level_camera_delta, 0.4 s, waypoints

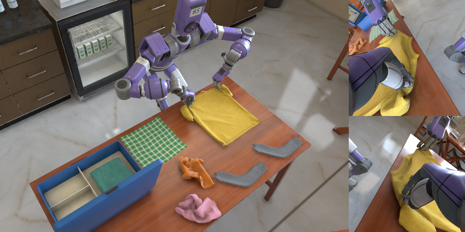R 118 1442 1319, -4 100 -3, 84 6 54, 0, tips 16 43 122, 21 57 124, 4 55 124, -13 54 122. L 326 1441 1477, 4 100 3, 75 -5 66, 0, tips 14 -41 125, 21 -48 125, 3 -52 126, -13 -47 122. Base. Camera 1486, 3 77 64, 100 -3 0

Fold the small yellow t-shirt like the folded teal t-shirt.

R499515501500500500501t501503499i500497499m500501500 L500515501500500500501t502486495i499508496m501505498r500500500
